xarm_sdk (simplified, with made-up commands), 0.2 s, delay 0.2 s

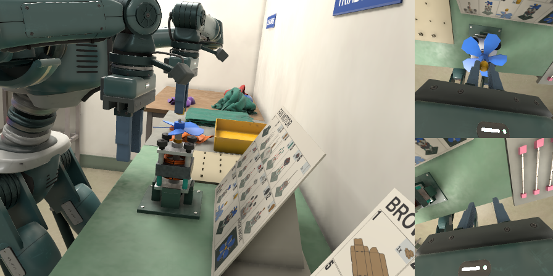R 330 -320 232, 1 0 -100, 1 -100 0, 40. L 347 -19 250, 0 0 -100, 0 -100 0, 19. Base. Camera 520 -864 421, -12 96 -27, 98 15 11
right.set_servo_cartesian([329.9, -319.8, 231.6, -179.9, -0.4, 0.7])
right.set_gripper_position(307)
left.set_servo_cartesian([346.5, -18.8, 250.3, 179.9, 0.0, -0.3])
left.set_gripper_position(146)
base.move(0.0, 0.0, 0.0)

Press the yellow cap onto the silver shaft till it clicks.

right.set_servo_cartesian([329.9, -319.8, 231.6, -179.9, -0.5, 0.6])
left.set_servo_cartesian([346.8, -18.6, 234.1, 179.7, 0.4, -0.2])
left.set_gripper_position(0)
base.move(-0.1, -0.1, 0.0)
